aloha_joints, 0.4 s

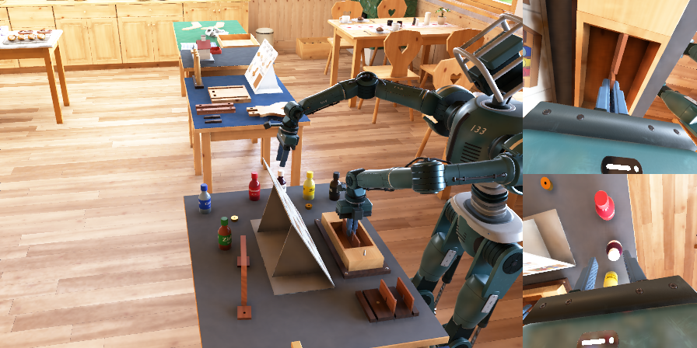R joints 101 43 -122 58 -71 62 9, 618 -401 1015, 21 1 -98, 1 -100 -1, 46. L joints 90 2 -118 78 -84 63 -16, 454 -32 909, 1 0 -100, -100 0 -1, 4. Torso joints 483. Base. Camera 1047 1312 1904, -18 -86 -47, -98 20 1
[1.579, 0.030, -2.057, 1.357, -1.459, 1.099, -0.276, 0.04, 1.766, 0.759, -2.137, 1.005, -1.231, 1.081, 0.154, 0.42, 0.483, 0.000, 0.000, 0.000]

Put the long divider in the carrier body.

[1.556, 0.021, -2.066, 1.334, -1.469, 1.088, -0.283, 0.00, 1.761, 0.754, -2.136, 0.995, -1.228, 1.082, 0.148, 0.42, 0.483, 0.000, 0.000, 0.000]
